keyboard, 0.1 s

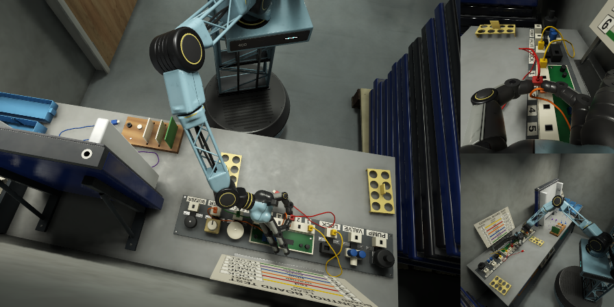R 194 1054 157, 85 48 -23, -25 0 -97, 12, tips 0 -18 158, 30 125 157, 0 17 162, -30 125 157. Base. Camera 1140, -3 93 37, 100 3 0

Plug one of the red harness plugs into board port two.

> d5 s6 x12 B 0 0 -0.1
